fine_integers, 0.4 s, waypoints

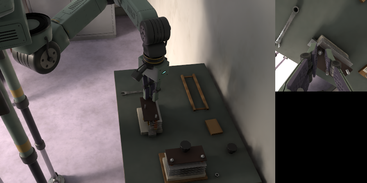R 550 -186 869, 0 1 -100, 40 -92 -1, 16. Base. Camera 260 -808 1528, 26 68 -69, 93 -36 -1
54950,-18605,86883,-30706,-6347,-26,1597,0,0,0

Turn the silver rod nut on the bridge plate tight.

54972,-18498,86777,-25107,-18783,-19,1600,-58,0,1
